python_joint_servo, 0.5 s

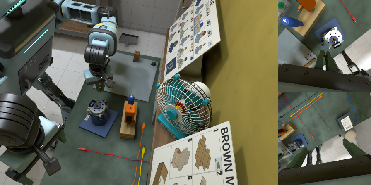R joints 150 52 -103 69 -74 116 -153, 499 -439 423, 0 -1 -100, -16 -99 1, 110. L joints 116 2 -82 82 94 -99 30, 461 -57 228, 0 0 -100, -77 -64 0, 8. Torso joints 455. Base. Camera 728 -528 943, -11 58 -81, 95 30 9
right.servo_j([2.610, 0.902, -1.790, 1.199, -1.297, 2.019, -2.668])
right.gripper.move(0.110)
left.servo_j([2.025, 0.042, -1.437, 1.426, 1.646, -1.725, 0.522])
left.gripper.move(0.008)
torso.move(0.455)
base.move(0.000, 0.000, 0.000)

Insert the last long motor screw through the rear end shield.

right.servo_j([2.613, 0.901, -1.789, 1.199, -1.296, 2.021, -2.666])
left.servo_j([1.990, -0.257, -1.481, 0.968, 1.572, -1.666, 0.346])
